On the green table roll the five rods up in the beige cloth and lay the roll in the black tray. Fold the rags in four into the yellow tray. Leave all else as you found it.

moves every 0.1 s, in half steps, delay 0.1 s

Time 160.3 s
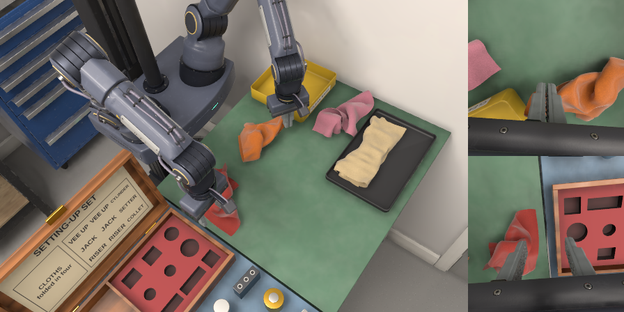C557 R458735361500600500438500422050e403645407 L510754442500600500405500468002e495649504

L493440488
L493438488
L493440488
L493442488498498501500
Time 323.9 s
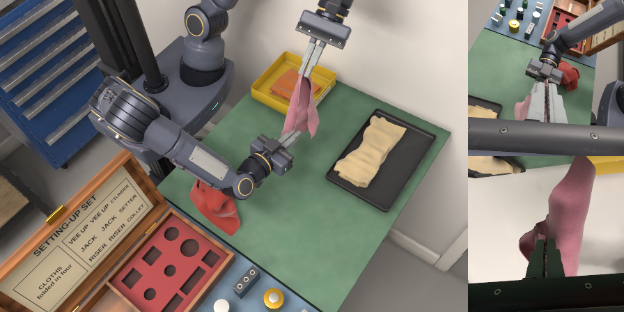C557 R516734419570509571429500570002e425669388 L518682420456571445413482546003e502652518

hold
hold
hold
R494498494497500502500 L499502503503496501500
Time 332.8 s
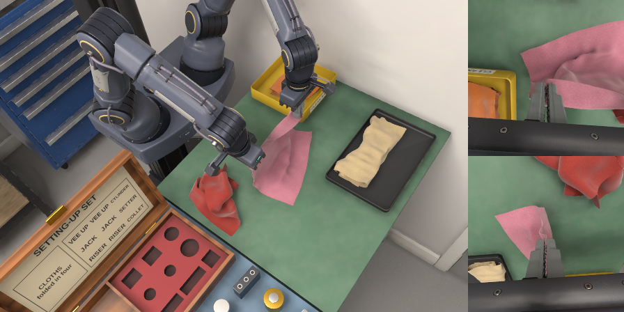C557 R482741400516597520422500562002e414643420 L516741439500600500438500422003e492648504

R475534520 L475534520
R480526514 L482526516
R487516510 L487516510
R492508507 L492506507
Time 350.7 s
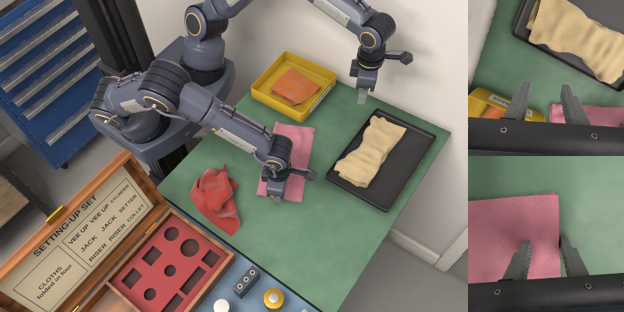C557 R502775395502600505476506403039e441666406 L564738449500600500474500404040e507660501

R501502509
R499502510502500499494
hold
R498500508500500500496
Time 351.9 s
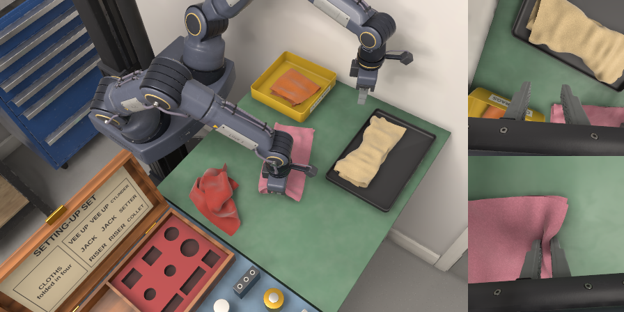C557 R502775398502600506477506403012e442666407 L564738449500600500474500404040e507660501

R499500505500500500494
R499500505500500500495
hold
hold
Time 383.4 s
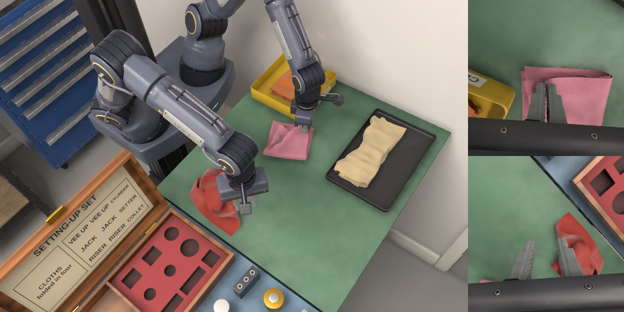C557 R480738367500600500402500480030e421649410 L524769445500600500471500404003e498655494

L501512506500502500505
L501506506499500498510
L501502506
L501500506500500500515
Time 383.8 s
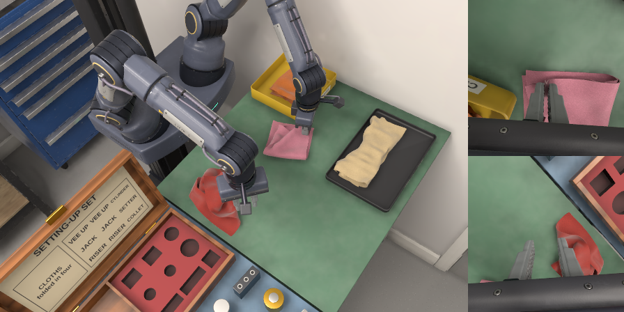C557 R480738367500600500402500480030e421649410 L525772446500600500470500405005e499656494

L500498507
L500498507500500500517
L500498507
L501498506500500500507
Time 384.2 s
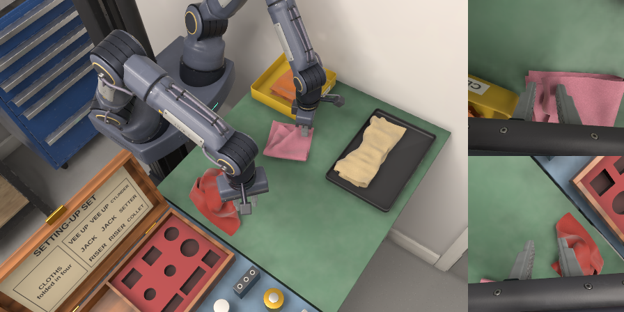C557 R480738367500600500402500480030e421649410 L525772447500600500470500405027e499656494

L501498506500502500500
L500494507500504500500
L497486507500508500500
L496476505500514500500
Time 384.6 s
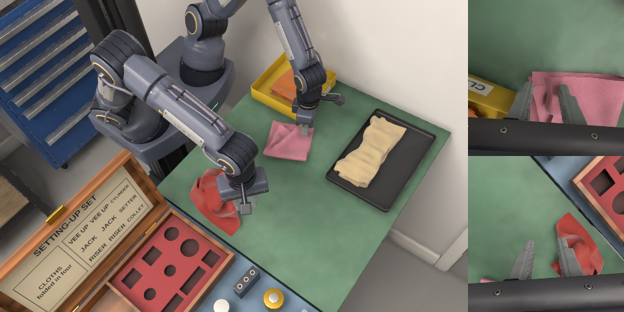C557 R480738367500600500402500480030e421649410 L525771448500600500469500405034e499655496

L493468504500520500500
L493466504500522500506
L495472503500518500500
L497480502500512500500
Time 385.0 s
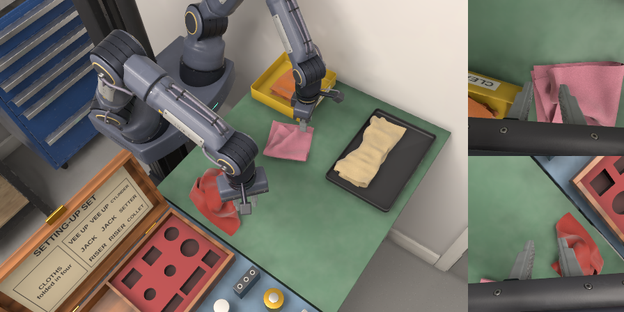C557 R480738367500600500402500480030e421649410 L524765449500600500456500410034e497653500

L497490502500506500500
L498494501
hold
hold
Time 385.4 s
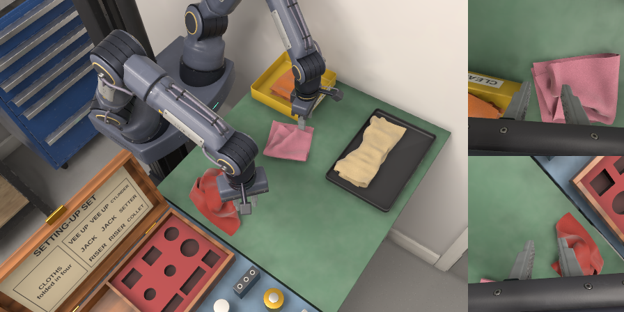C557 R480738367500600500402500480030e421649410 L524763449500600500452500412040e497652501

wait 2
L498500501500504500500
L496500500500510500500
L495498499500518500500
L493498497500526500500
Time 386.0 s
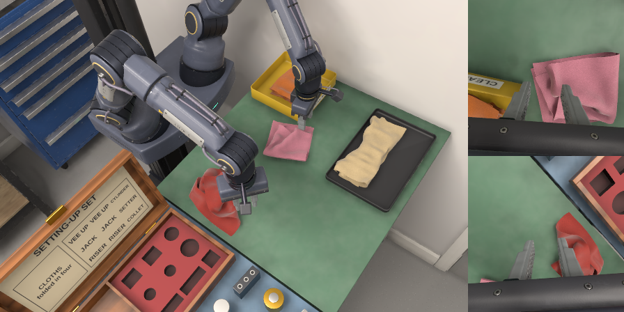C557 R480738367500600500402500480030e421649410 L524763449500600500450500414040e497652501

L492498495500532500500
L491500496500534500504
L491498496499532498500
L492500498500532500500
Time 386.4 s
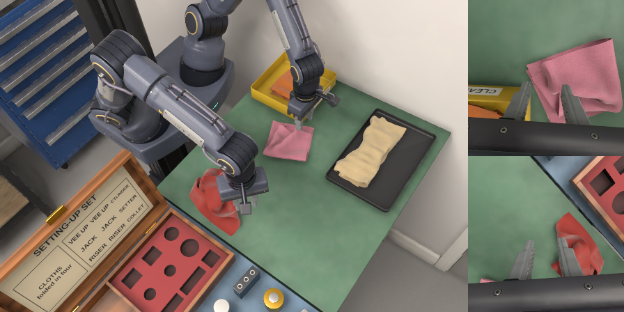C557 R480738367500600500402500480030e421649410 L523763448500600500433500426040e498653501

L492498495500534500500
L492498495500534500500
L492498495500534500500
L492500498500532500504
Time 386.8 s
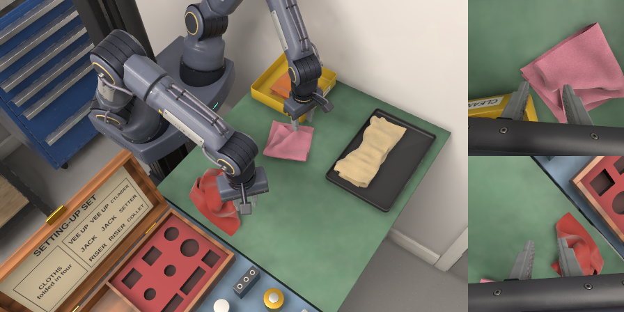C557 R480738367500600500402500480030e421649410 L522763447500600500417500444044e499653502

L492500495500532500500
L491498496500534500500
L492498495500534500500
L491500496500532500500
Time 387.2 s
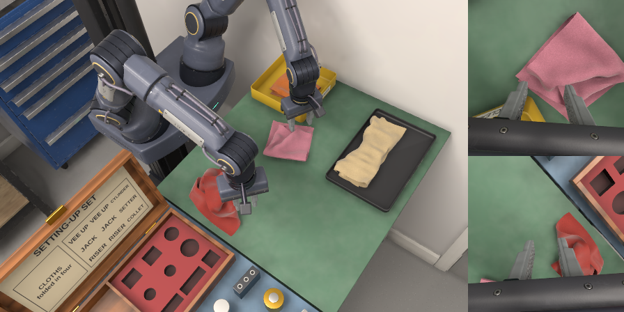C557 R480738367500600500402500480030e421649410 L520763446500600500406500465048e500654502

L492500495500532500500
L491498496500534500503
L493498497500534500500
L492500498500534500500
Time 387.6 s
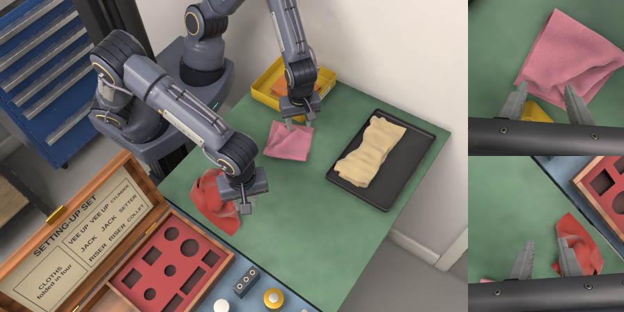C557 R480738367500600500402500480030e421649410 L519763445500600500401500487048e501655503

L492500495499532498500
L492498495500532500500
L492498495498534501500
L492498495498534501504
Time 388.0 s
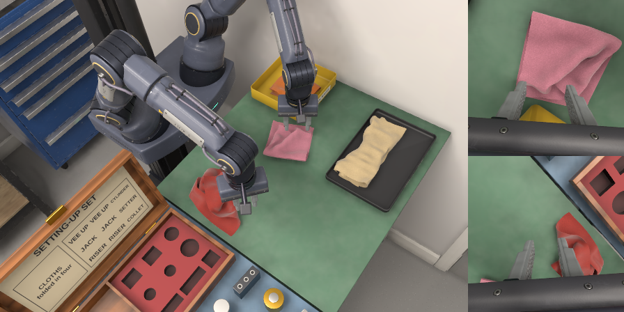C557 R480738367500600500402500480030e421649410 L517763443500600500401500514051e503656503

L491498496500532500500
L491498496500534500500
L491500496500534500500
L491500496500534500500
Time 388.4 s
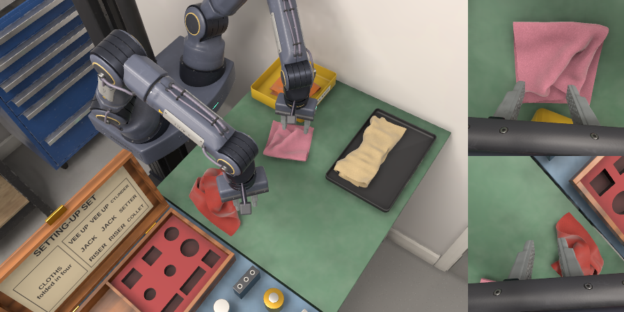C557 R480738367500600500402500480030e421649410 L516763442499600500407500537055e504657503

L492498495500532500500
L493498497500532500500
L493500497499532498500
L491500496499532498505
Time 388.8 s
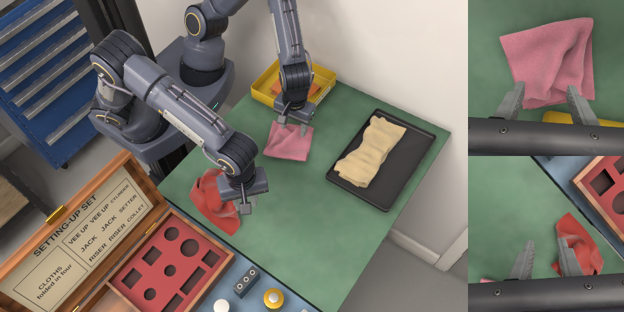C557 R480738367500600500402500480030e421649410 L515763441500600500418499558055e505658503

L492504495500526500500
L495508499500520500500
L497514499500512500500
L498518501
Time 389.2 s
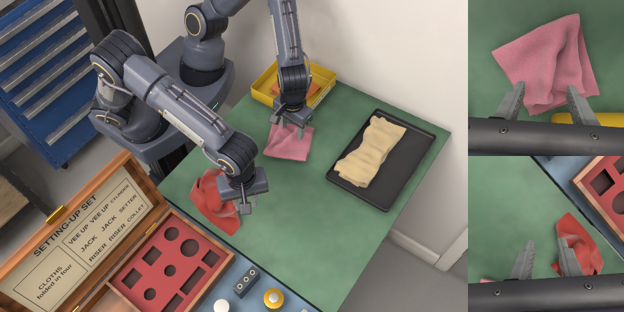C557 R480738367500600500402500480030e421649410 L513765441500600500430500571060e506659503

L498522501
L499522503
L498522501
L498522501
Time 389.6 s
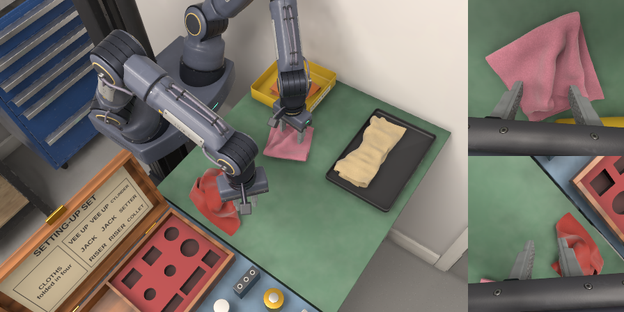C557 R480738367500600500402500480030e421649410 L513769441500600500430500572060e507660501

L498520501
L499518503
L499514503
L498510501
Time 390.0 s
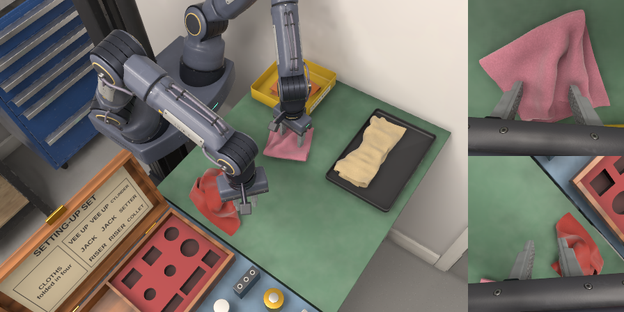C557 R480738367500600500402500480030e421649410 L513773440500600500430500572060e508662499

hold
hold
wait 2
L498500504500500500504
L496500505500498500508
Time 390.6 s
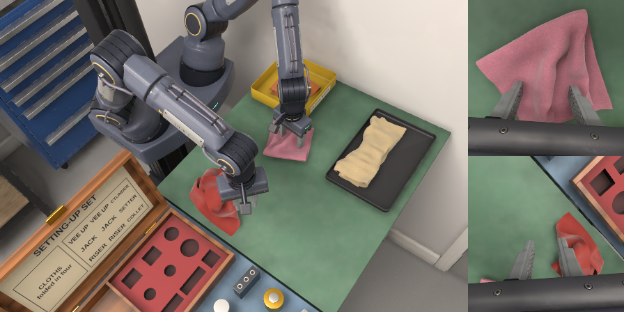C557 R480738367500600500402500480030e421649410 L513774440500600500430500572060e509663498

L493500504
L493500504500496500506
L493500504
L493500504500498500505
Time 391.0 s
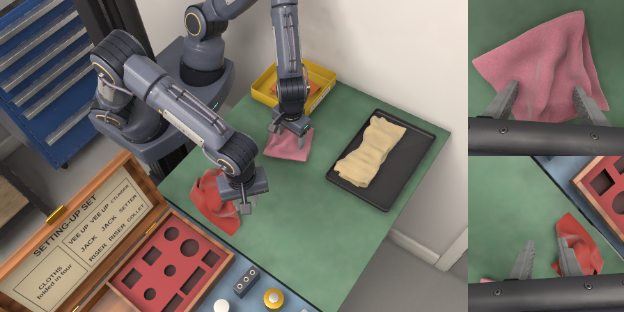C557 R480738367500600500402500480030e421649410 L513774441500600500429500570073e508662499

L493500504500498500500
L494498506500496500505
L494498506
L493500504500496500504
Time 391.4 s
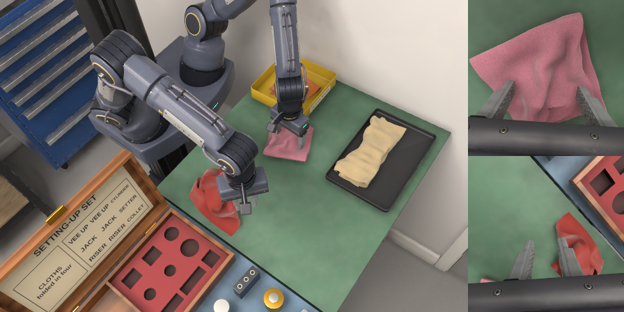C557 R480738367500600500402500480030e421649410 L512774442500600500428500569082e508662499

L493500504
L493500504500496500505
L495500503
L495500503500496500505
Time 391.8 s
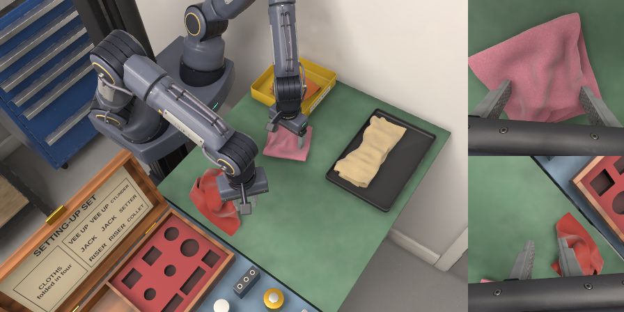C557 R480738367500600500402500480030e421649410 L511774442500600500426500567091e507661499

L493500504
L493500504500496500504
L493500504
L493500504500496500500
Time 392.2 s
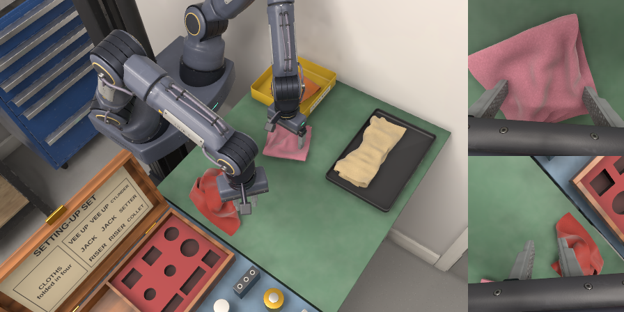C557 R480738367500600500402500480030e421649410 L510774443500600500424500565100e507661499

hold
hold
hold
L498494501
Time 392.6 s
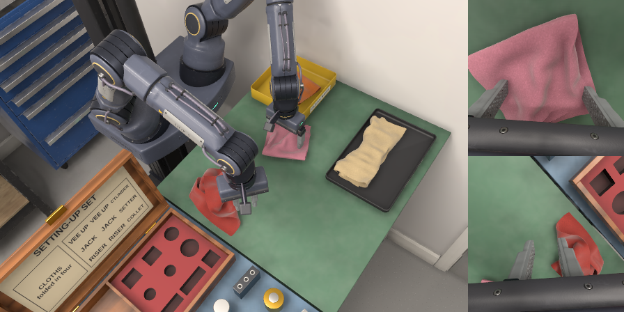C557 R480738367500600500402500480030e421649410 L509774443500600500423500564100e506660499

L498488501
L498478501
L499470498498500501495
L499468498498496501500
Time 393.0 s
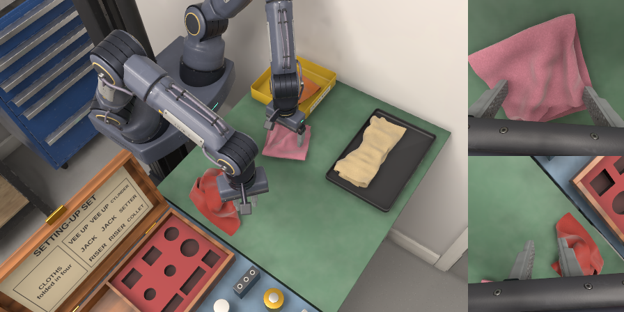C557 R480738367500600500402500480030e421649410 L509771443500600500423500564100e505659501

L499474498500490500500
L498482497502480499500
L499488494502474499493
L498492492499470498500
